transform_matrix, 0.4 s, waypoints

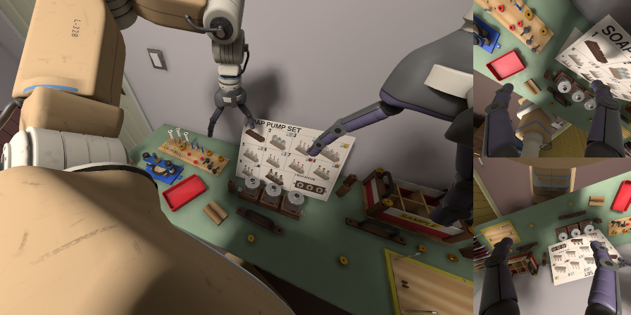R 284 10 445, 0 0 -100, 0 100 0, 126, tips 0 -74 146, 0 74 147. L 379 359 279, 0 0 -100, 87 -50 0, 126, tips 0 75 146, 0 -74 147. Base. Head 43 48. Camera 81 53 614, 48 46 -75, 69 -73 0
right matrix: -1.000 0.000 -0.002 0.284 0.000 1.000 0.000 0.010 0.002 0.000 -1.000 0.445; gripper: 0.126; thumb: 0.000 -0.074 0.146; index: 0.000 0.074 0.147
left matrix: 0.500 0.866 0.000 0.379 0.866 -0.500 0.001 0.359 0.001 -0.001 -1.000 0.279; gripper: 0.126; thumb: 0.000 0.075 0.146; index: 0.000 -0.074 0.147
base: 0.000 0.000 0.000
head: 0.757 0.839

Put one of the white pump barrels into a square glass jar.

right matrix: -1.000 0.000 -0.001 0.284 0.000 1.000 -0.002 0.012 0.001 -0.002 -1.000 0.446
left matrix: 0.499 0.867 0.000 0.378 0.867 -0.499 -0.005 0.361 -0.004 0.002 -1.000 0.278
base: 0.005 0.041 0.019
